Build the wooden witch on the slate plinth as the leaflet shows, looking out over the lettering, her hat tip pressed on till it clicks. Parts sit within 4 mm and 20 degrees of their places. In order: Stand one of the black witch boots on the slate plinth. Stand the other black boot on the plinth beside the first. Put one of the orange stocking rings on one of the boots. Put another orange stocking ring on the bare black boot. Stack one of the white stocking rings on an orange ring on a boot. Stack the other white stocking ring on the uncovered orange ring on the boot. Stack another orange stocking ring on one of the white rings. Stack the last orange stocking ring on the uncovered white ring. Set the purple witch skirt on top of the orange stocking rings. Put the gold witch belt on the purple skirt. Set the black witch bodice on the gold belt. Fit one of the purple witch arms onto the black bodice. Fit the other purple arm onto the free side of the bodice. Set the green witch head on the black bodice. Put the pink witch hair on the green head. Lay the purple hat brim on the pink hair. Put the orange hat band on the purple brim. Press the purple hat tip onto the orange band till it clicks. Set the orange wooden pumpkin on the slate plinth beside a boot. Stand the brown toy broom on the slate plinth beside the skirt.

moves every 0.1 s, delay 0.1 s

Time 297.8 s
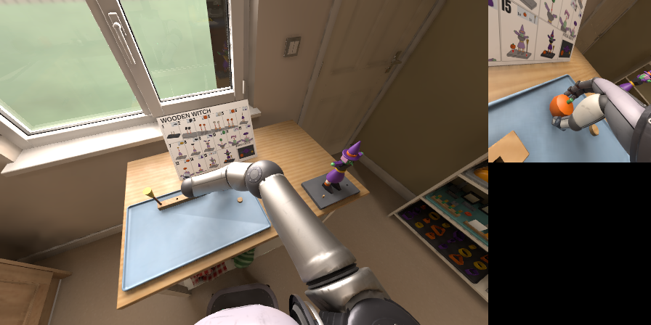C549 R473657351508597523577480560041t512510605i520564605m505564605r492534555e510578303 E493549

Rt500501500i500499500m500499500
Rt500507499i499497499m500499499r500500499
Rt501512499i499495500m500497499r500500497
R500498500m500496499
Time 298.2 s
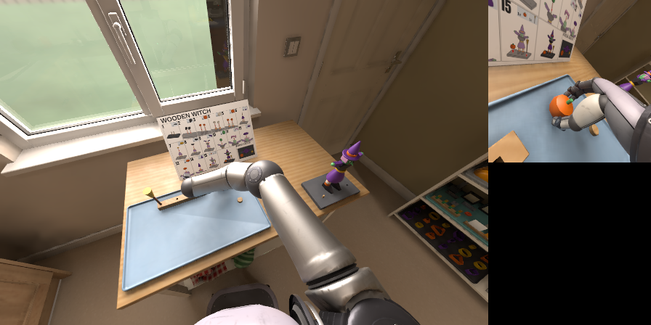C549 R473657351508597523577480560040t512511604i520564605m505563605r492534554e510578303 E493549

R500487500i500495499e505494502
R503475499500501500500t501510499i499493499m500494499r500500498e509486505
R517467497500503500500r500500498
R535466494500505500500t500511499i499493499r500500498
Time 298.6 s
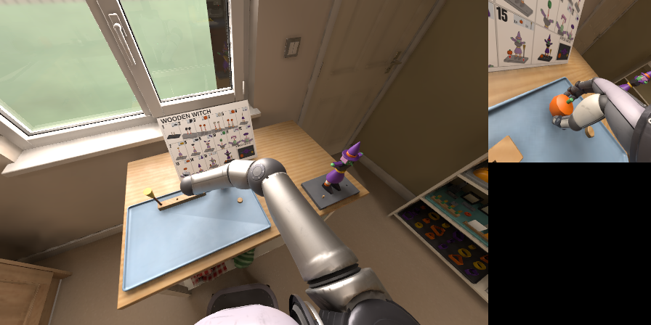C549 R475651351508597523578480560039t513512605i520563605m505563605r492534551e513575304 E493549

R552472492500507500500r500500498
R563480490500508500500t500512498m500494498r500500498e552472508
R569487489500509500500t501513498r500501498e556478505
R570490488500510500500r500501498e556481501
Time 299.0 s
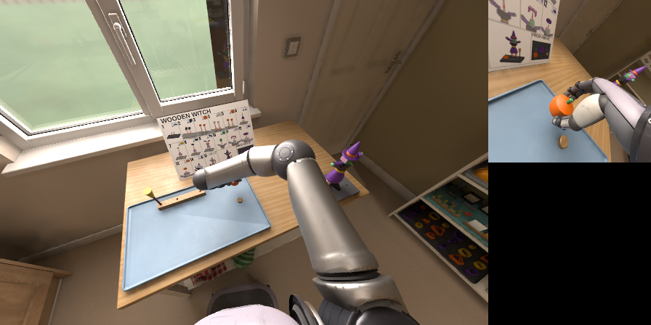C549 R494643348510597522582480553039t512512604i520563605m505562605r492534549e529564307 E493549

R570491488500510500500e555483497
R570493488500510500500e554483493
R571494488500510500500r500501499e554487490
R571495488500510499500e555488486
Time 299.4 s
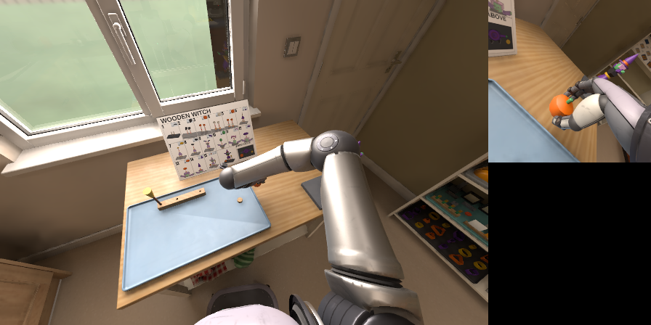C549 R518641345512597522588480543039t512512604i520563605m505562605r492535547e548558305 E493549

R571496488499510499500e553491483
R570496489499509499500e552492479
R570497489500509500500e552493475
R570498489500510500500e551496472
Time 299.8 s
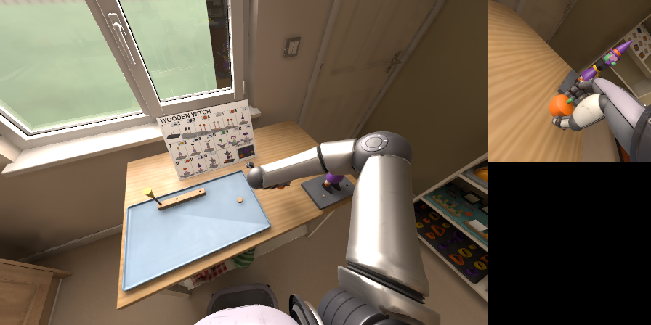C549 R542640341514597520592480533039t512512604i520563605m505562605r492536547e566555299 E493549

R570499488500510500500e549499469
R570500488500510500500e546502467
R569501488500509499500e544505465
R568502489500509499500
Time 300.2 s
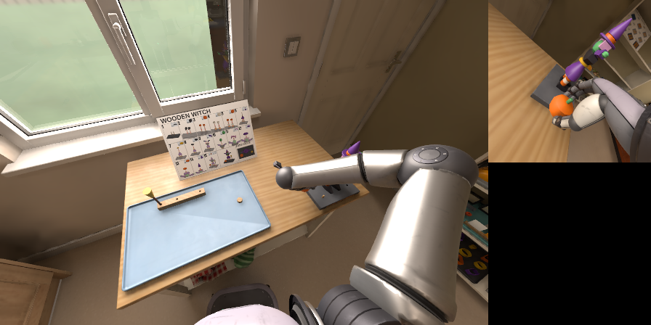C549 R566640338516597518595480523039t512512604i520563605m505562605r492536547e582556288 E493549

R561506490500508499500
R551510491500507500500
R534514494500505500500
R518516496
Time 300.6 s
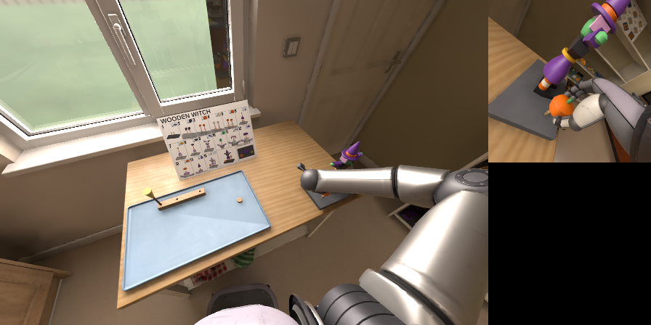C549 R584643335517597517597480515039t512512604i520563605m505562605r492536547e591559279 E493549

R507512498
hold
hold
hold
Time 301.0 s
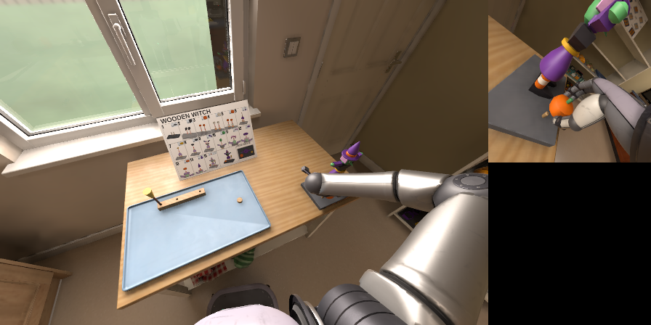C549 R586646334517597516597480514039t512512604i520563605m505562605r492536547e591560279 E493549

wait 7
R499499500
hold
hold
R495501503501500499500
R491504505501500498500
R491506505501500498500
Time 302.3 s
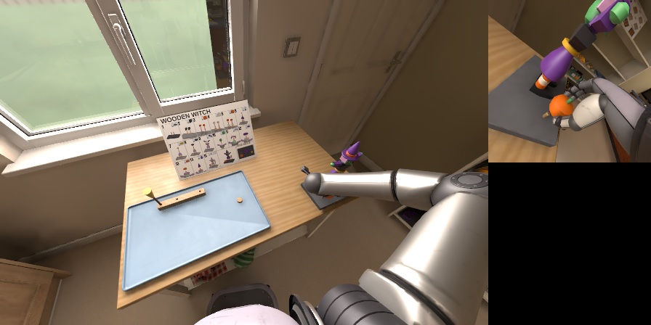C549 R585647335518597517597479513039t512512604i520563605m505562605r492536547e590560281 E493549

R494508503
R497508501
R499508500
R499508500
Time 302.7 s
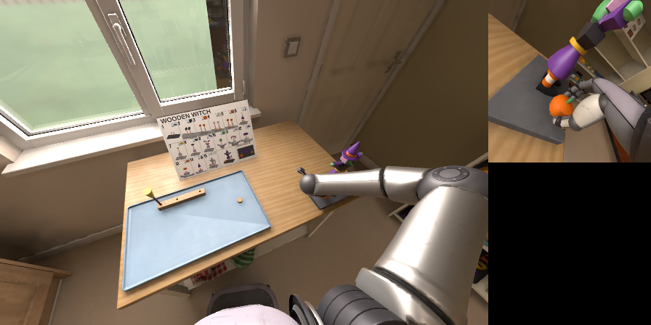C549 R584650336519597517597478513039t512512604i520563605m505562605r492536547e587561284 E493549

R499508499
R499507500
R499507499
hold
